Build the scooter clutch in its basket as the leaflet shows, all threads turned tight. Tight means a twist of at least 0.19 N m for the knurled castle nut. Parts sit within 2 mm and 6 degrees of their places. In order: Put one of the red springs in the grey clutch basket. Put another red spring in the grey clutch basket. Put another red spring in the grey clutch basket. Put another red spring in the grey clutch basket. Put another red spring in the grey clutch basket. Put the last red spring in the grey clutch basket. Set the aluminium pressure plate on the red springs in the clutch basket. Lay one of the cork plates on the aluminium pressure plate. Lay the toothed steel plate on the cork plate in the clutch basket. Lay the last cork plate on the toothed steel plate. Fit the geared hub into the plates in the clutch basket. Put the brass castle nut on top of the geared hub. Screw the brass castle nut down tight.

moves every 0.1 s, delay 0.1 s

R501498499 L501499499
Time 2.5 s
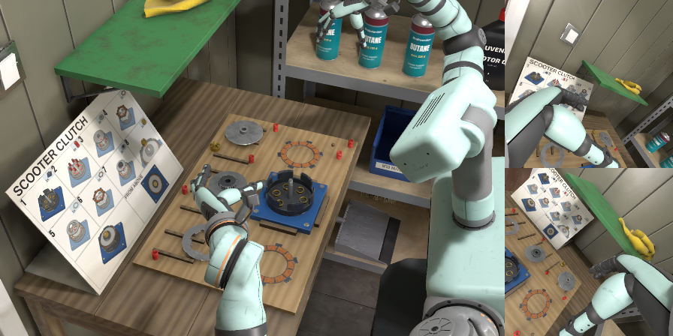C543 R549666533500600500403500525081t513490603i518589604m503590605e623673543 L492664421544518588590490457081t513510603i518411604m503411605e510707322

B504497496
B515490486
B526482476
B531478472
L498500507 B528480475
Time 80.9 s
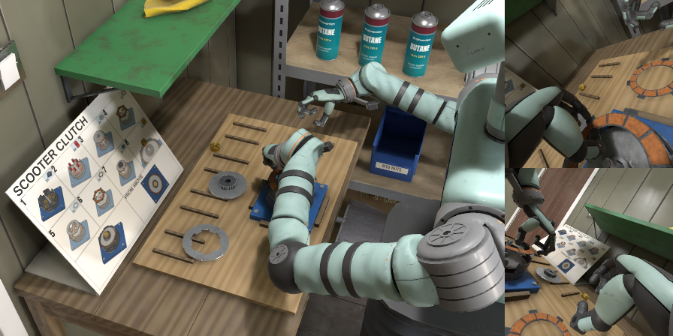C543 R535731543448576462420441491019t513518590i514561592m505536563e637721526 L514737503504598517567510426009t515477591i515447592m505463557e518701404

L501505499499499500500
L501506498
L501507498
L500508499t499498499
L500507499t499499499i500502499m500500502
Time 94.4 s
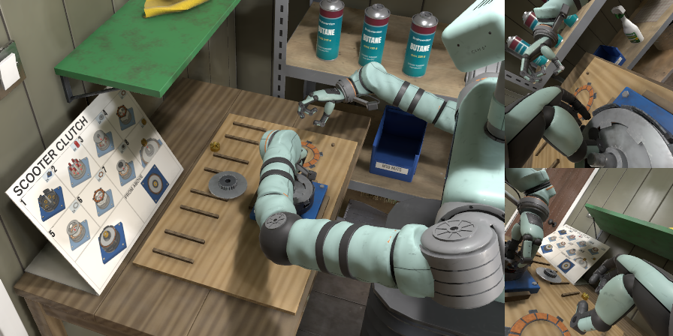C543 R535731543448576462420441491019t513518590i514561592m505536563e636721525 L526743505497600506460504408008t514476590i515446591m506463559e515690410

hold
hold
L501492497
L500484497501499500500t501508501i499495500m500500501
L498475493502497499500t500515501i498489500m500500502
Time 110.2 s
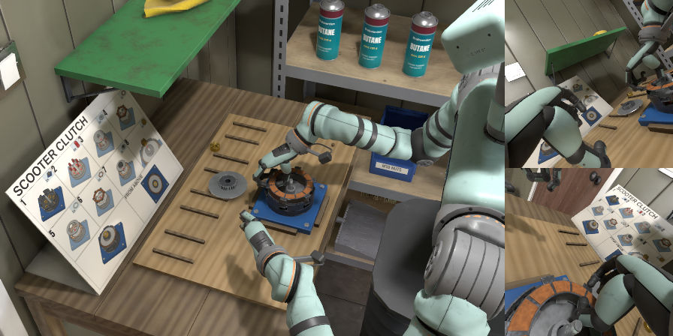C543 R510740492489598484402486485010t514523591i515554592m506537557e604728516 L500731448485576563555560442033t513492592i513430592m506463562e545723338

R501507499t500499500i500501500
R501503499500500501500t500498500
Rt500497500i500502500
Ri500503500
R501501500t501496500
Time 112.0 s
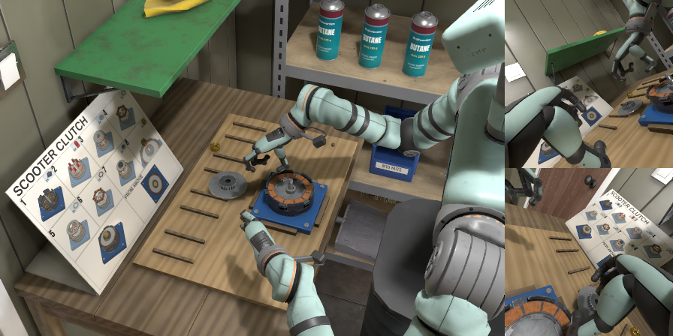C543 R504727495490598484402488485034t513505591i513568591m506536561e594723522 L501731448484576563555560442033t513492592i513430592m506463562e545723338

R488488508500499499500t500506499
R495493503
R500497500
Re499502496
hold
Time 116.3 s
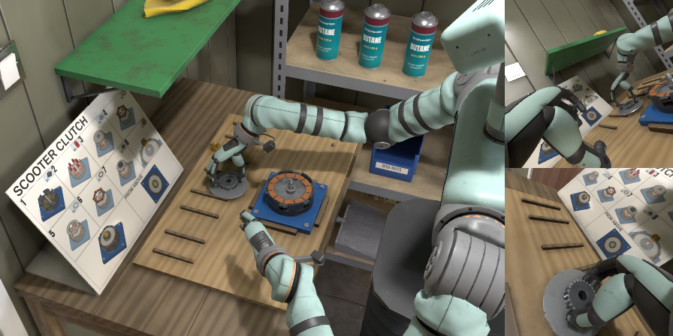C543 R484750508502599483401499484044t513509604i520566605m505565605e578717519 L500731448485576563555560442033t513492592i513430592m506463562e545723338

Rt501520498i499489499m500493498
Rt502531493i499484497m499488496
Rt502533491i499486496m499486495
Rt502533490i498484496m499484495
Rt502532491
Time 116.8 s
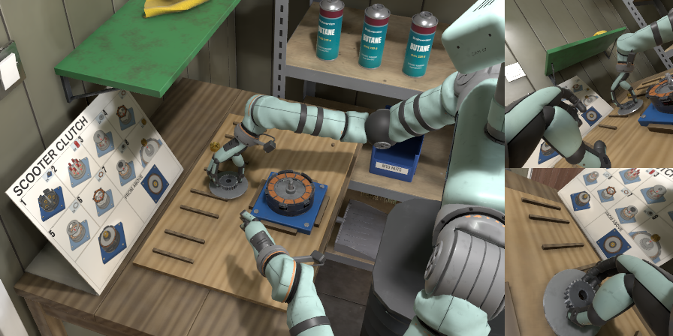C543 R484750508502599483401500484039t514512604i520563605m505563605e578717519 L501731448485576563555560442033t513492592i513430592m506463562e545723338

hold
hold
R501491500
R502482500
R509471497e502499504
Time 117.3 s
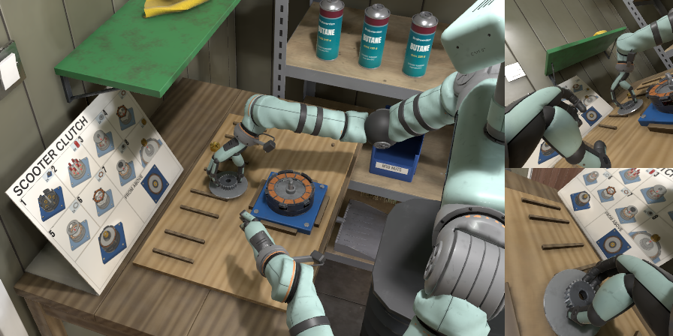C543 R484749508503599483401500484039t514512605i520563605m505563605e578716519 L500731448485576563555560442033t513492592i513430592m506463562e545723338

R519463493
R531465488
R542470484499499500500
R547474482t501532491
R548476481
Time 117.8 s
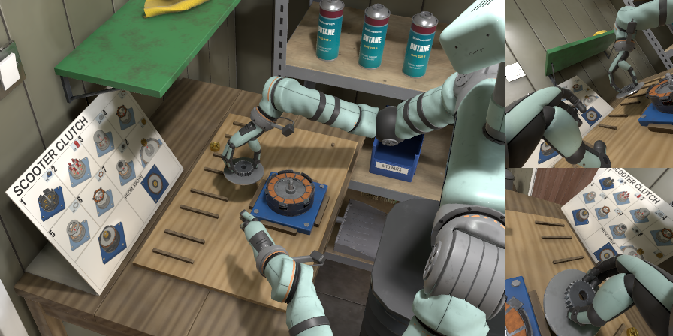C543 R497733504502599483401499483039t513512605i520563605m504563605e586718523 L500731448485576563555560442033t513492592i513430592m506463562e545723338

R547478481e526503509
R544480483499499499500e523501508
R534484487e516499508
R522489491
R510494495
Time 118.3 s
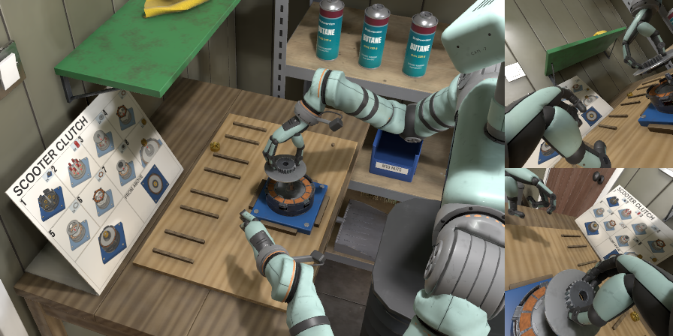C543 R520723495502598483401499483039t512512605i520563605m504563605e600720528 L501731448485576563555560442033t513492592i513430592m506463562e545723338

R503497499500499499500
hold
hold
hold
hold
R501498499
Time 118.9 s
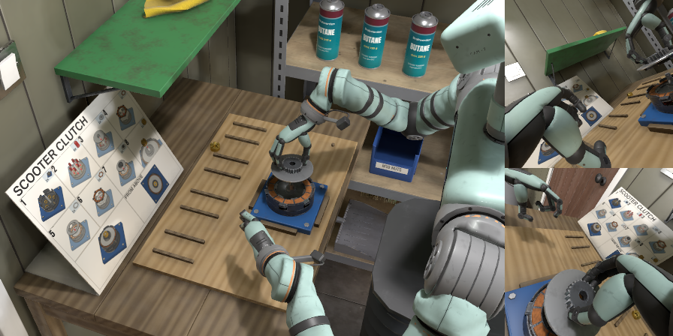C543 R522722494503598483402500482039t512512605i520563605m504563605e601719529 L501731448485576563555560442033t513492592i513430592m506463562e545723338

R501498498
hold
hold
hold
R501502500501502500500
R501508499501504500500
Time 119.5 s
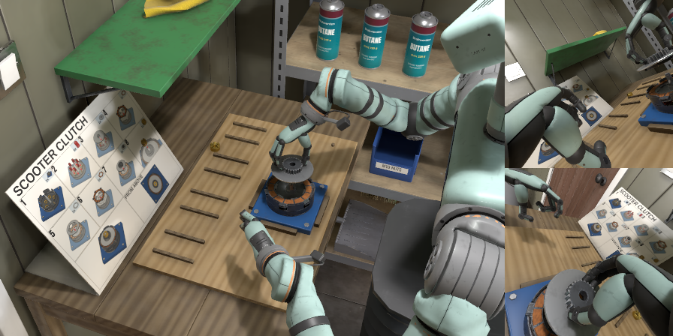C543 R522722494503598483402500482039t512512605i520563605m504563605e600719529 L500731448485576563555560442033t513492592i513430592m506463562e545723338

R501514499501505500500
R501519499501505501500
R501520499501503501500
R501517499
R501512499e506506491
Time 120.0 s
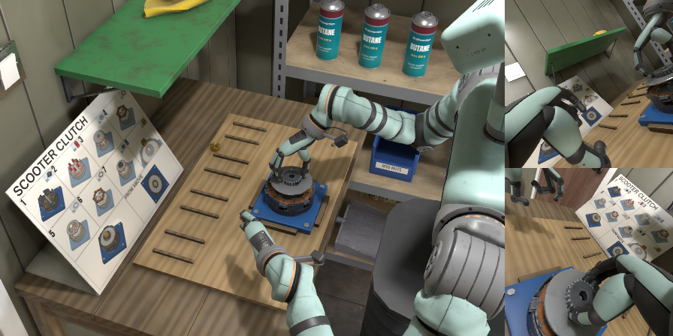C543 R522732493501599484401500490039t512512605i520563605m504563605e605724524 L501731448485576563555560442033t513492592i513430592m506463562e545723338

R501506500
R500502501
R499501501
R500500501
R501499500
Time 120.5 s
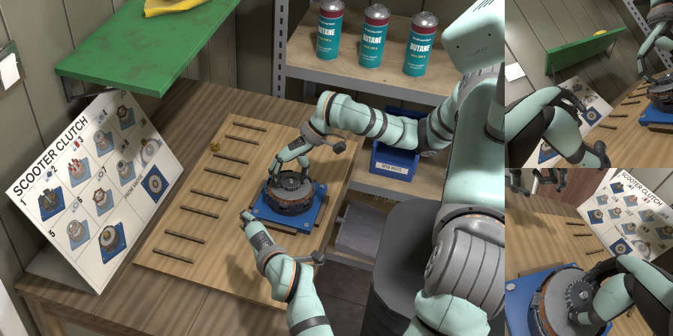C543 R522736494501599484401500489039t512512605i520563605m504563605e608726522 L500731448485576563555560442033t513492592i513430592m506463562e545723338

R501500500
R501500500
R501500500
R501500499
hold
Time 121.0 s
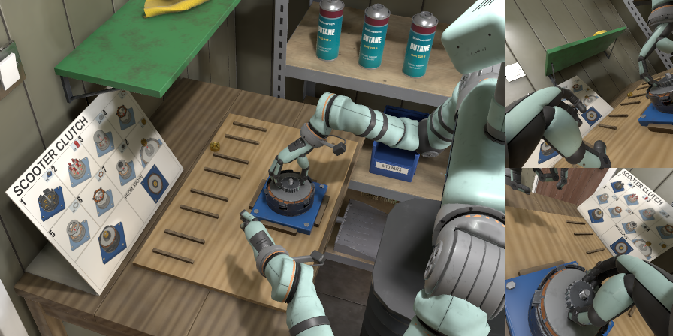C543 R522737494501599484401500490039t512512605i520563605m504563605e608726521 L500731448485576563555560442033t513492592i513430592m506463562e545723338

hold
R501498500t501525494i499488498m500488496
Rt500509499i500496499m500496499
Rt500499500i500501500m500501500
Rt500499500i500501500m500501500
Rt500498500i500502500m500502500
Rt500498500i500502500m500502500
Rt500495500i500506500m500505500
R501498499i500506500m500506500
Rt500498500m501504500
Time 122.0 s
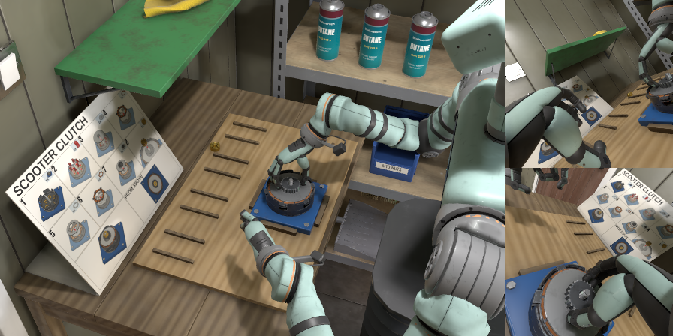C543 R522737494501599484401500490047t512508605i520567605m505567605e608726521 L500731448485576563555560442033t513492592i513430592m506463562e545723338

R501495500i500502500
R501488500t501501500
R499482502500501500500t501505500i500495500m500495500
R494477507501503500500
R487481515502505499500t500505500i500495500m500495500
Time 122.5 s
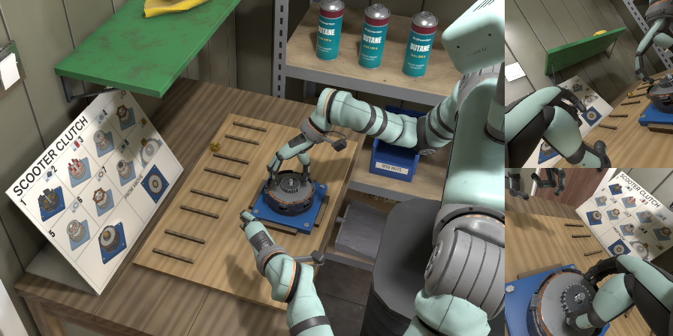C543 R522733494501599484400500490052t513506605i520571605m505571605e606725523 L501731448485576563555560442033t513492592i513430592m506463562e545723338

R478494523502508499500t500505500i500496500m500496500e482494503
R472505530503511500500e483498497
R469510534503512500500t500502500e483498497
R469512535503512500500t500510499i499495500m500494499
R468513535504513500500t500501500i500499500m500499500
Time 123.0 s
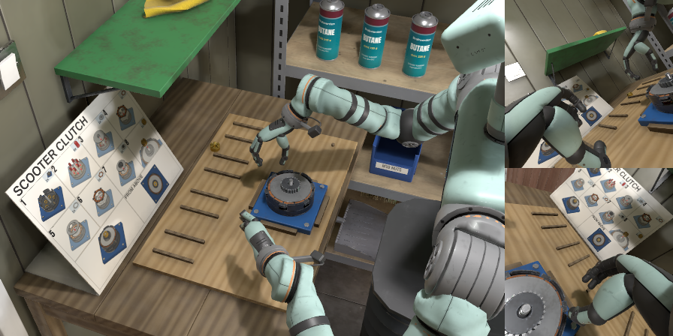C543 R509732508501599488400501506039t513513605i520565605m505564605e596721525 L500731448485576563555560442033t513492592i513430592m506463562e545723338

R468513535504513500500m500501500
R468513535504513500500t500497500
R468513536505513500500i500501500
R468513536505513500500
R469513534504512501500
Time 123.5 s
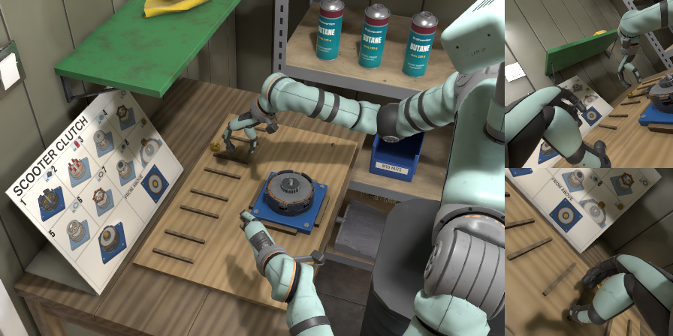C543 R490739528500600494405502530037t513515604i520564605m505564605e584716525 L500731448484576563555560442033t513492592i513430592m506463562e545723338

R470512533504512501500
R474510529504511500500
R482506520503507500500
R491503511502504501500
R497501504
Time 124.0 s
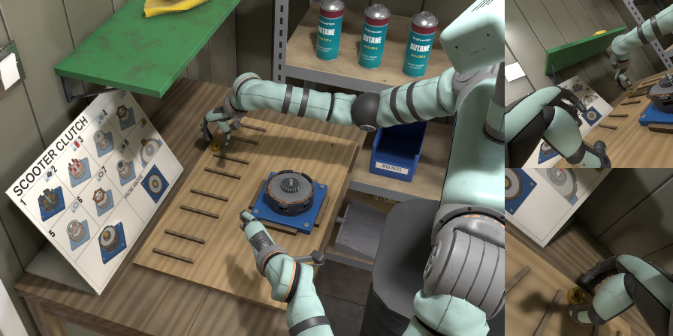C543 R475746544501600499412501548037t513514604i520564605m505564605e569707523 L500731448485576563555560442033t513492592i513430592m506463562e545723338

hold
hold
hold
R501505500
R501511500t500503500i500497500m500497500
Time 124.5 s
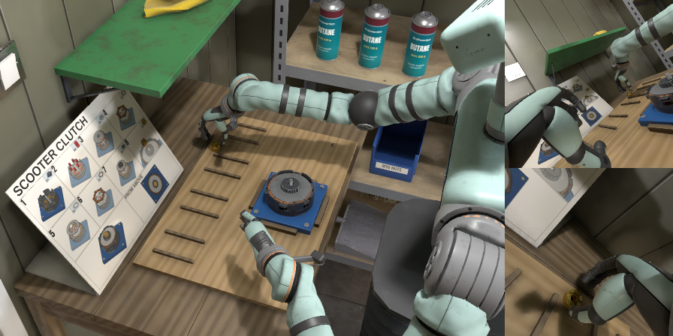C543 R474746545500600500413500550037t513514604i520564605m505564605e568706523 L501731448485576563555560442033t513492592i513430592m506463562e545723338

R501512500t500505500i500495500m500495500
R501510500i500495500m500495500
R502505499t500504500i500495500m500495500
Rt500504500i500495500m500495500
Ri500495500m500495500
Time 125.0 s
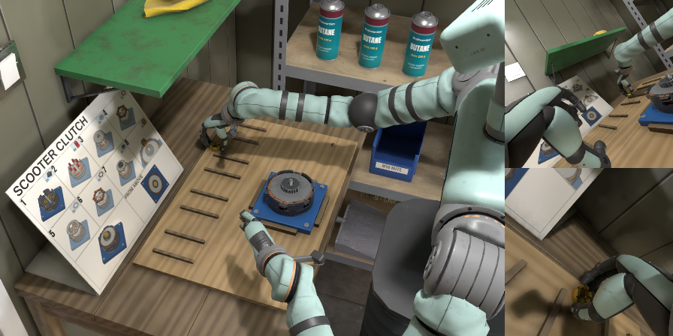C543 R474753545500600500413500550027t513519604i520559605m505559605e568707522 L500731448485576563555560442033t513492592i513430592m506463562e545723338

R501499500t500504500i500495500m500495500
Rt500499500i500499500m500495500
Rt500505499i500497499m500498499
Rt501512497i499495498m500496498
Rt501518495i499493498m500495497
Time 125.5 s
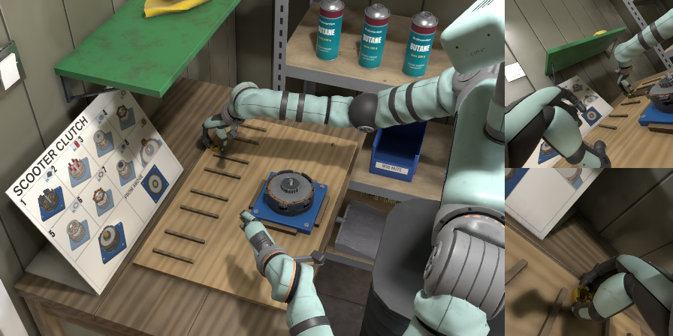C543 R474753545500600500413500550021t513521604i520554605m505554605e568707522 L500731448485576563555560442033t513492592i513430592m506463562e545723338

R501497499i499493498m500494497
R503493497500499500500i499492498m500493497
R506488494500498500500
R514483486500495500500
R523480477500491500500
R529481470500488500500
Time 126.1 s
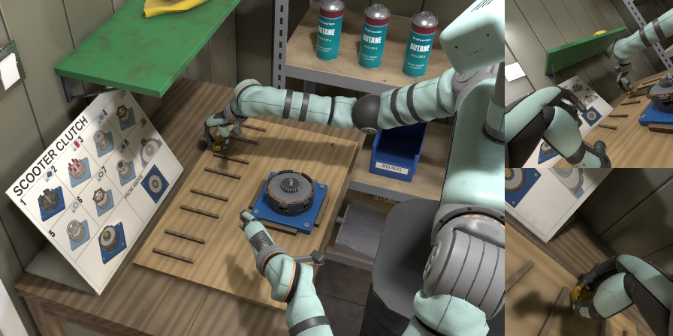C543 R477748542500600500411500546020t513522604i520554605m506554605e572709523 L500731448485576563555560442033t513492592i513430592m506463562e545723338

R532482466500487500500
R533483465500486499500
R533483465499486499500
R533484464499486499500
R533484464499486499500
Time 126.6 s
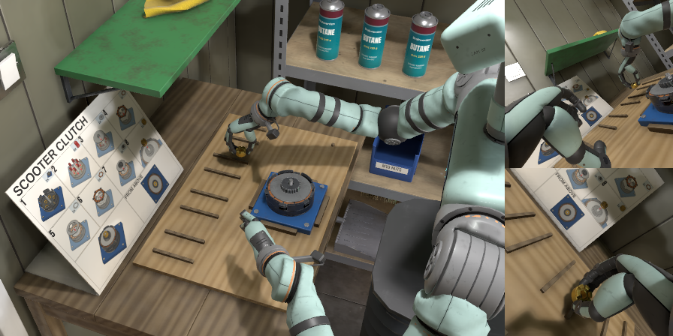C543 R494739524499600501403499523020t513522604i520554605m506554605e587719524 L501731448485576563555560442033t513492592i513430592m506463562e545723338

R533483464499486499500e518504504
R533483465500486499500
R534483465500486499500
R533485465499486499500
R529489469499488499500
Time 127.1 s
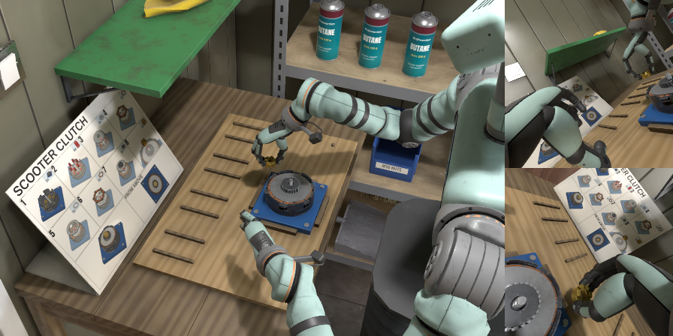C543 R512731505499600501400499498020t513522604i520554605m506554605e597721525 L501731448485576563555560442033t513492592i513430592m506463562e545723338

R523494475499490499500
R515500484499494500500
R507504492499497500500t502516495i498491497
R503503497
R501500499
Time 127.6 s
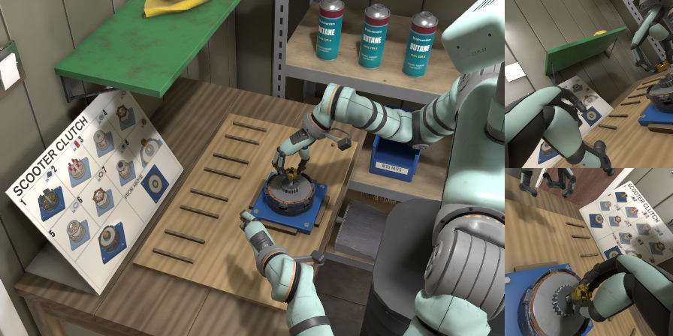C543 R522729494499600500402499482019t513522604i520554605m506554605e603723525 L501731448485576563555560442033t513492592i513430592m506463562e545723338

hold
hold
R501501499t502512497i499493498m499494498
R500504499t501504499i500498499m500498499
R500506500500500499500t500501500i500499500m500499500
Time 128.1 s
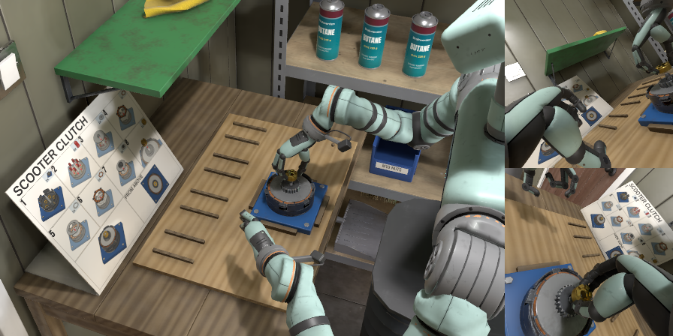C543 R522730494500600500402500482020t514522604i520554605m505554605e603723525 L500731448485576563555560442033t513492592i513430592m506463562e545723338

R501506500t499501500i500499500m501500500
R501505500e503504495
R501503500m500499500
R501501500
hold
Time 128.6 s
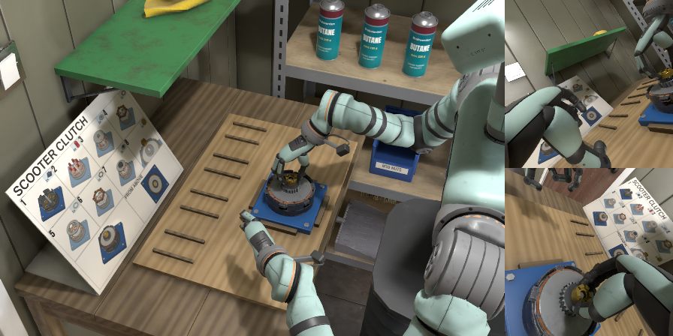C543 R522734494501600500402501482022t513521604i520555606m506555605e604724523 L501731448485576563555560442033t513492592i513430592m506463562e545723338

Rt500503499m500498499
Ri499498499
R501499500500502500500t500504499
R501499499501512500500i499497499m500498499
R501499499501524500500
R501499500500536500500t501508499i499495499m499496499e493516466
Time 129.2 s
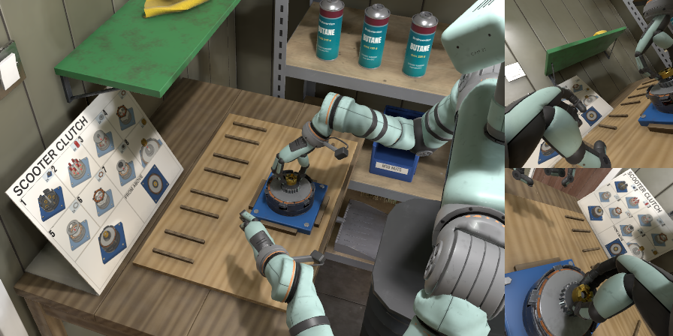C543 R522734494501600500400501495022t512521604i520555605m506555605e604725522 L500731448485576563555560442033t513492592i513430592m506463562e545723338

R501500500500544500500t502514497i499493498m499494498
R501499499501547500500t502515496m499493497e485516447
R501499499501546500500t501510498i499495499m500495499e482510447
R500499500501539500500t500503500i500498500m500498500
R500499500501530500500t500499500i500501500m500501500
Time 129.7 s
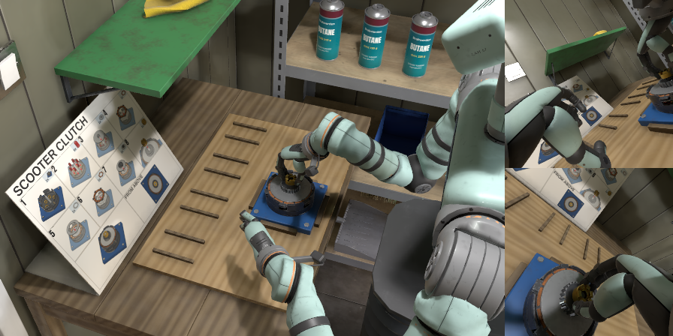C543 R522734494501600499433501574021t512521604i520555605m505555605e596734492 L500731448485576563555560442033t513492592i513430592m506463562e545723338

R501499499501518500500t501498500i500502500m500502500
Rt501498500i500503500m500502500
Rt501497500i500503500m500502500
Rt500497500i500503500m500503500
Rt500498500
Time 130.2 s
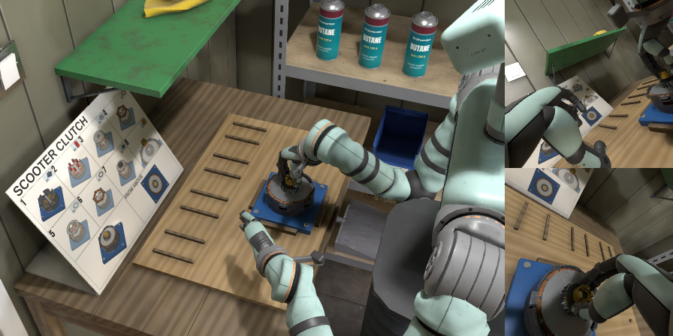C543 R522734493501600500445500584027t512519604i520558605m505558605e594734485 L500731448485576563555560442033t513492592i513430592m506463562e545723338

Ri500503500m500503500
R501499501
hold
R500499501t501500500m500501500
hold
hold
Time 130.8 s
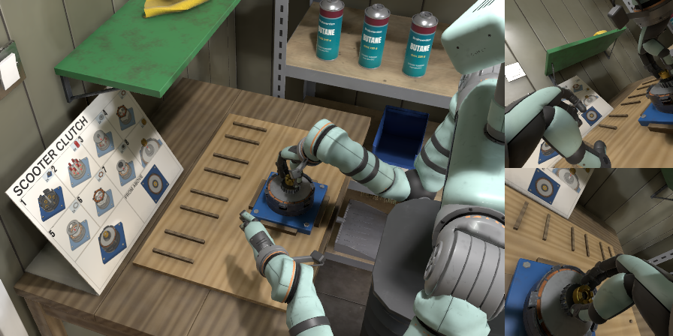C543 R522734494501600500445500583031t512517604i520561605m505561605e594734485 L500731448485576563555560442033t513492592i513430592m506463562e545723338

hold
R502498500500486500500
R502498500500470500500e511498546
R501498501499458500500
R501499502499449500500
R502499501499446500500
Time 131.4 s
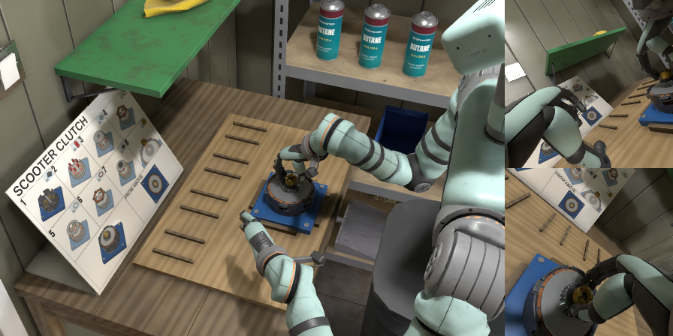C543 R522734494501600501417500556032t513517604i520561605m505562605e598732502 L500731447485576563555560442033t513492592i513430592m506463562e545723338

R502498500498445500500
R501497500498445500500e508473545
R501497500499445500500
R501497500499446500500e491479523
R500497500498446500500
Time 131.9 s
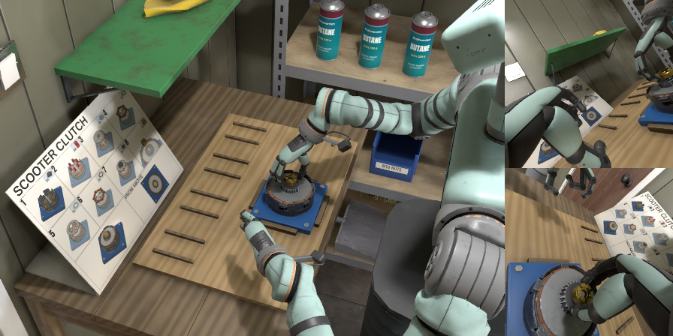C543 R522734494501600502414502448032t513517604i520561605m505562605e602716534 L501731448485576563555560442033t513492592i513430592m506463562e545723338

R500498500498445500500e473481510
R501498500499445500500
R501497499499446500500e462480502
R500497500499448500500t500503500i500497500m500497500
R500498499499454500500t500505500i500495500m500495500
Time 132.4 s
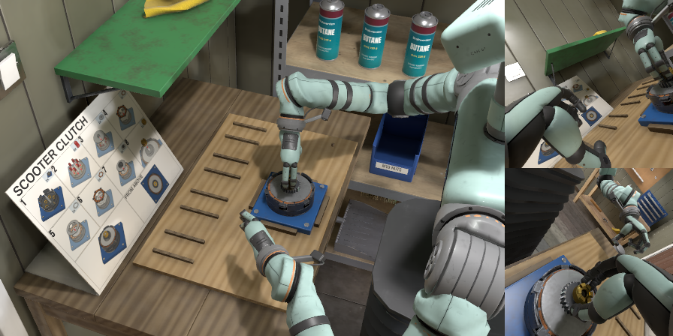C543 R522734494500600500491500400032t513517604i520561605m505562605e589707537 L500731448484576563555560442033t513492592i513430592m506463562e545723338

R500498499500465500500i500495500m500495500
R501498500500481500500t500501500i500499500m500499500
R502498500500494500500t500505499i499497499m500498499
Rt501511497i499494498m500495498
R501499500500502500500t501515496i499492498m500493497
